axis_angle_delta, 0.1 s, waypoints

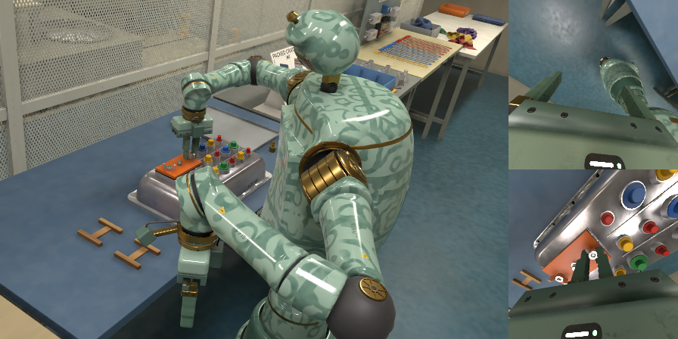R 359 -289 129, -1 0 -100, -86 -51 1, 15. L 294 382 211, 0 0 -100, 0 -100 0, 110. Base. Camera 279 1042 839, -8 -87 -48, -99 1 15

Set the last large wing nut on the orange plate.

right position: 0.0 0.0 0.0; rotation: 0.00 0.00 -1.00 39.7; gripper: 0.9
left position: 0.0 0.0 0.0; rotation: -0.62 -0.77 -0.14 0.2
base: 0.0 0.0 0.0
